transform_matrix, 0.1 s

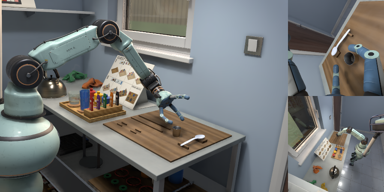R 580 -293 107, 0 -86 -50, -1 50 -86, 117, tips 0 -110 128, 39 22 147, -39 23 146. Base. Camera -384 -1124 560, 64 72 -28, 76 -65 5
matrix: -1.000 -0.006 0.000 0.580 -0.003 0.504 -0.863 -0.293 0.005 -0.863 -0.504 0.107; gripper: 0.117; thumb: 0.000 -0.110 0.128; index: 0.039 0.022 0.147; middle: -0.039 0.023 0.146
base: 0.000 0.000 0.000

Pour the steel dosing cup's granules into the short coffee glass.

matrix: -1.000 -0.007 0.000 0.580 -0.004 0.504 -0.864 -0.293 0.006 -0.864 -0.504 0.077; gripper: 0.118; index: 0.039 0.023 0.147; middle: -0.039 0.022 0.146
